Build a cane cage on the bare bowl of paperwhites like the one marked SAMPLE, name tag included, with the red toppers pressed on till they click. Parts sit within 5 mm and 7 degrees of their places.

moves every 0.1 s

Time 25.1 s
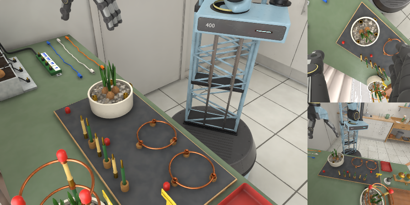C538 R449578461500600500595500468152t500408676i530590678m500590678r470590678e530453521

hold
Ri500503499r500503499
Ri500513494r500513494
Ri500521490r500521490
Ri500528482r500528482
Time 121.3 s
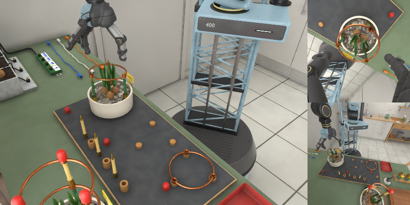C538 R458608459503600499408503539121t500427676i530624657m500571678r470623658e535459485

R495504488500504500500t500510500m500494500
R492507480500507501500t500512500m500491500
R490510473501510501500m500489500
R488511468501512501500t500505500m500489500
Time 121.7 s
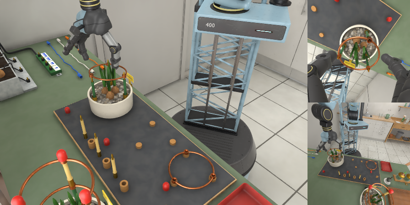C538 R454612450502600500413502550100t500438676i530624657m500562678r470623659e533463479

R486513464501515501500t500504500m500489500
R486513463501517502500t500505500m500488500
R486512464501518502500t500507500m500488500
R487512465501518502500t500508500m500488500
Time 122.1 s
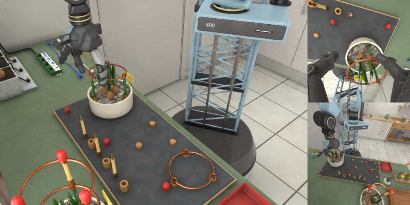C538 R448617434501600502428499570082t500443676i530624657m500548678r470623659e530471465

R486512465500517502500t500508500m500488500
R486513465500517502500t500508500m500488500
R487515466501516501500t500509500m500488500
R489518471501515501500t500510500m500488500
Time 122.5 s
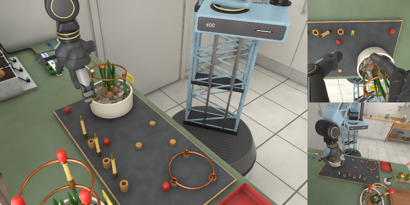C538 R443623420500600504448497585059t500452676i530624657m500534678r470623659e528482453

R491521477501513501500t500511500m500489500
R494522485500510501500t500512500m500495500
R496522492500508501500t500512500m500496500
R498520497500506501500t500513500
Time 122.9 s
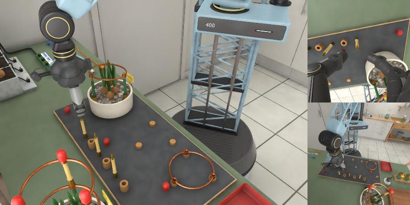C538 R440632414500600505461496592039t500464676i530624657m500527678r470623659e526492444

R500517499500504501500t500505499i500499501m500491498r500501499
R501512500500503501500t500517494i500495504m500472489r500499501
Rt500502500i500500499m500501500r500502498
R500500500t500502500i500501499r500503497
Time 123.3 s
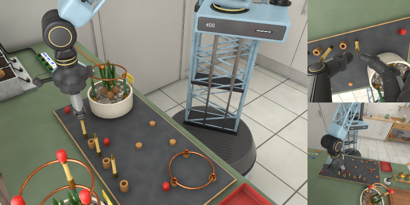C538 R440637414499600505464495593015t500475674i530622659m500513674r470622659e525495442

Rt500497502
hold
R501506500t500502501m500496501
R501517500t500504500m500496500r500503497
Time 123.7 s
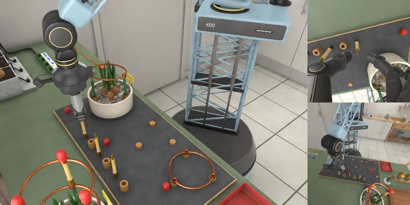C538 R441638414499600505464495593026t500473676i530624657m500523678r470622660e525495442

R500526500499500499500t500504500m500495500
R499527500t500505500m500494500
R500521501t500504500
R501513500t500504500m500495500
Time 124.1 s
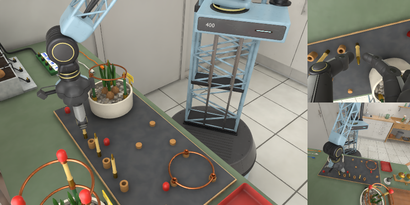C538 R441648414500600504464496593015t500478676i530624657m500517678r470621660e521501440

R500506500t500505500m500494500
R499502500m500494500
Rt500504500m500495500
Rt500504500m500494499
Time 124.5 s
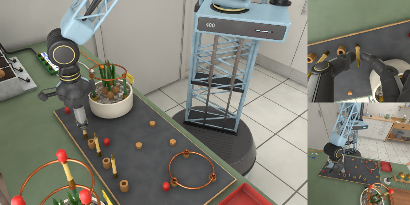C538 R440649414500600504464496593006t500482676i530624657m500512679r470621660e520502440

Rt500507497i500499501m500487494r500503497
R500496501t500522489i500494505m500465479r500499500
R501489500t500536478i500493506m500448459r500496503
R501480500t500539475i500492506m500445453r500494505
R500472500i500492506m500445454r500495504
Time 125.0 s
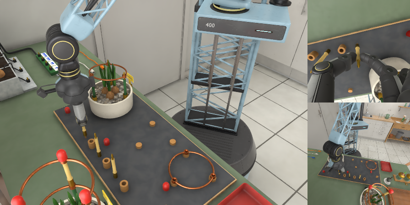C538 R441645414500600504464496593002t500485674i530618662m500510677r470614666e522499441

R501466505i500492506r500496503
R502460512t500537477i500492505r500496502
R503456522501500500500i500492505r500497502
R504455530i500492505r500498501
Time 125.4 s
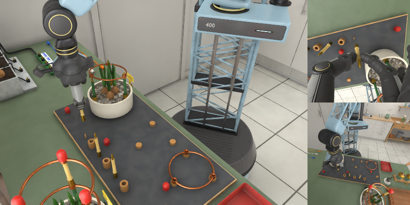C538 R441629419499600504464496593001t500485674i530608669m500510677r470609670e527488447

R505458535i500492505r500495503
R506460537i500492505r500495503
R506462535i500493504r500495503
R505465533
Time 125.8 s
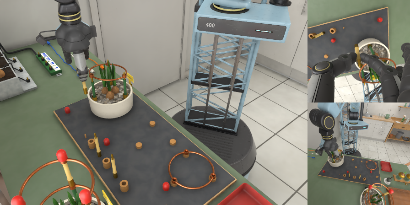C538 R443611434499600504464496593001t500485674i530600674m500510677r470604672e534475458

R504469529r500497501
R504472527
R504478524i500499500r500497501
R503487521r500496502
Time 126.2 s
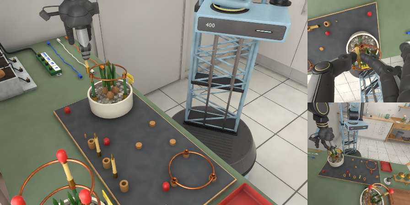C538 R445600445499600504464496593001t500485674i530597676m500510677r470601673e538466467

R501498515i500499500r500495502
R501509508i500498501r500495502
R500511502
R500507500
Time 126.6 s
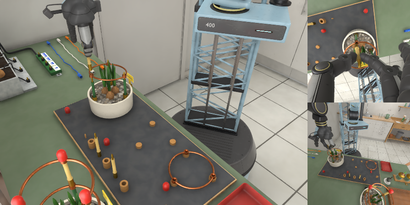C538 R445601449500600504464496593001t500485674i530595676m500510677r470596676e538466468

hold
hold
hold
R501505498503500501500
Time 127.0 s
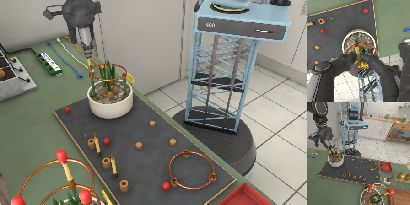C538 R445602449500600505464496593001t500485674i530595677m500510677r470595676e538466468

R501510497505500501500
R501511497504500501500
R500509499
R500508501
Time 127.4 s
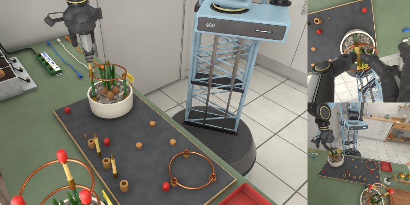C538 R446606449498600510464490593001t500485674i530595677m500510677r470595676e538469464

R500509499
R499510499
R499511499
R500510500
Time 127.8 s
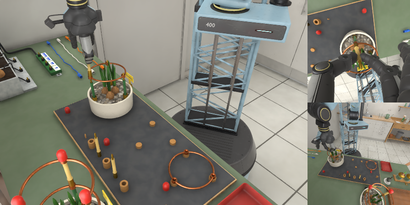C538 R445607449498600509464491593001t500486673i530595677m500511677r470595676e537470463

hold
hold
hold
R500511499
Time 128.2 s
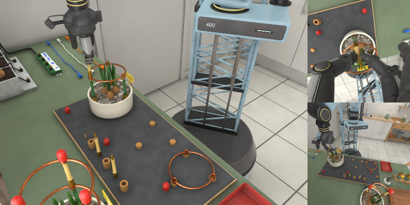C538 R445608449498600509464491593001t500487673i530595677m500511677r470595676e537470463

R500515499
R500517499
R500515499
R501514500
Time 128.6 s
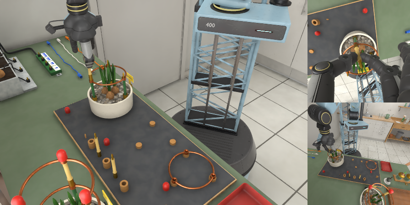C538 R445612448498600509464490593001t500487673i530595677m500511677r470595676e535471461

R501514500
hold
R500502500
R501495501
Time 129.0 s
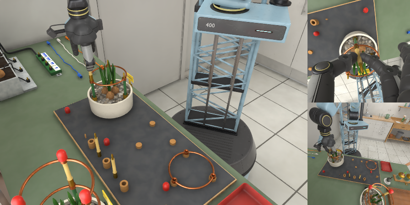C538 R445614448498600510464490593001t500486673i530595677m500511678r470595676e534473460

R500492500
R500493500
hold
R500499500
hold
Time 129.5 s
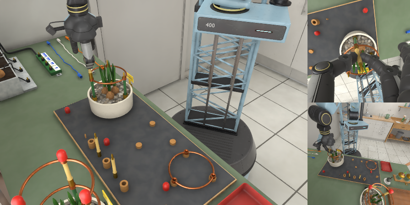C538 R445612448498600510464490593001t500486673i530595677m500511678r470595676e535472461

hold
hold
R500503499
R499506499
R499507499
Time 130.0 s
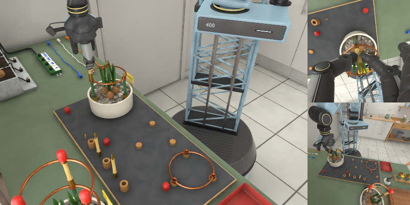C538 R445613448498600510464490593001t500486673i530595677m500511678r470595676e535472461

R499506499
R500504499
hold
hold
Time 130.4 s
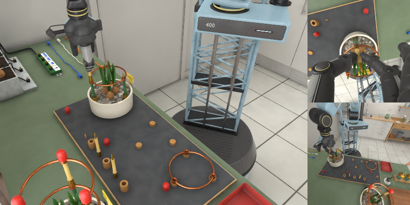C538 R445614448498600510464490593001t500486673i530595677m500511678r470595676e534473460

hold
hold
hold
hold
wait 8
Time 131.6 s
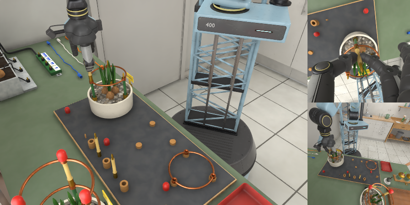C538 R445614448498600510464490593001t500486673i530595677m500511678r470595676e534473460

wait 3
Rt500526486m500456471
Rt500508497m500485494
Rt500499500m500499500
R500501500m500499500
Rt500499500m500500499
hold
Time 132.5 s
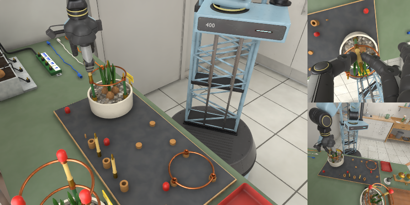C538 R445615448498600510464490593006t500484673i530595677m500514678r470595676e534473460

Rt500497500m500502499
Rt500491501i500511494m500508500r500511494
Rt500484501i500517491m500514499r500517491
R500497500t500487502i500517490m500511500r500517490
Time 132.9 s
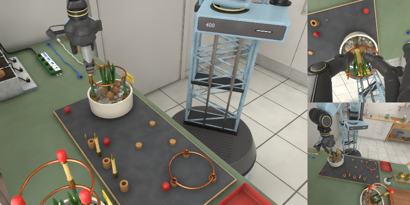C538 R445615448498600510464491593024t500475674i530607671m500523678r470607670e534473460

R500488500t500493501i500516489m500506500r500516490
R500478500t500499501i500513490r500514490
R500469500t500502501i500512491r500511492
R495469496
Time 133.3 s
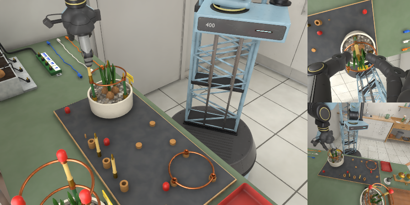C538 R444604447498600509464491593031t500471676i530622659m500526678r470622659e537470463

R482483484m500499500r500503497
R470501473i500501499
R465517466499499499500
R471523462
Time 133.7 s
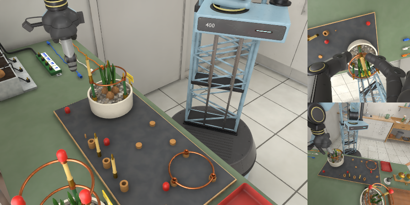C538 R433606436499600509464491593029t500472676i530624658m500525678r470625657e531476458

R485526459498500500500
R502528454
R516527455498500501500
R524524457498500501500
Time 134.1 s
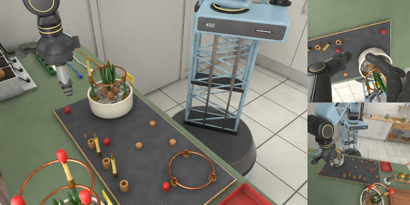C538 R435617417499600507464493593029t500472676i530624657m500525678r470625657e527487448

R529521461
R530519463498500500500
R530518467
R527517471
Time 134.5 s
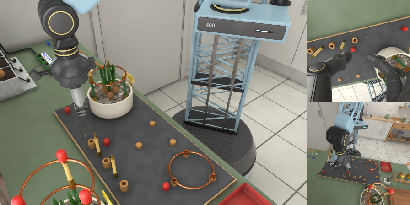C538 R447625403499600506464494593029t500472676i530624657m500525678r470625657e533491441

R524515474499500500500
R520514478
R515515483
R510517488499500500500
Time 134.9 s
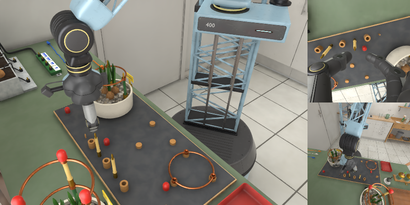C538 R455632394499600505464495593029t500472676i530624657m500525678r470625657e537494436

R506517493
R503513498
R501508500
R500503500
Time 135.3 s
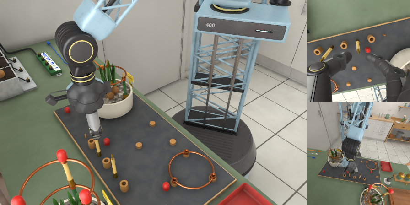C538 R456637393499600505464496593029t500472676i530624657m500525678r470625657e537497434

hold
R500499500
hold
Rt500501500
R500508501t500505500m500497501
R500520502m500496501
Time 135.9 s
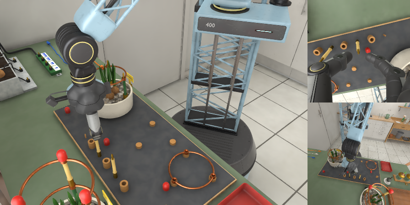C538 R456639393499600504464496593026t500474676i530624657m500524678r470625657e536497434

R499527502t500505500m500495500
R499525501t500505500m500494500
R500518501499500500500t500505500m500494500
R500511500t500505500m500494500
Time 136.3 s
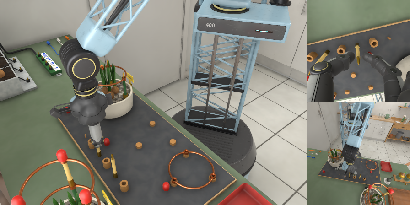C538 R456648393499600504464496593014t500480676i530624657m500518679r470625657e533503432

R500506500t500505500m500494500
Rt500505500m500494500
Rt500505500m500494500
Rt500501500m500497499
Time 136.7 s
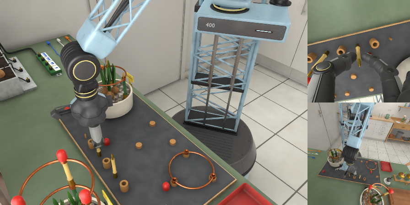C538 R456649393499600504464496593006t500484676i530624657m500514679r470625657e533503432

Rt500508497i500497503m500487494r500496503
Rt500515493i500493506m500477488r500493506
Rt500519490m500471484r500493506
R500495500t500518491i500492506m500472485r500492506
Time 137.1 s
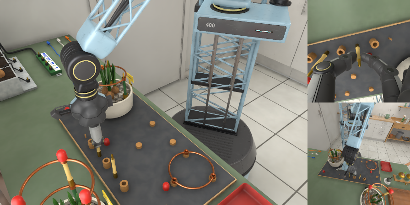C538 R456649393499600504464496593003t500485675i530618662m500512678r470618662e533503432

R500488500t500518491i500492506r500492506
R501479502t500518492i500492506m500471485r500492506
R503473504500499500500i500492505r500492505
R508470512500498500500i500492505r500492505
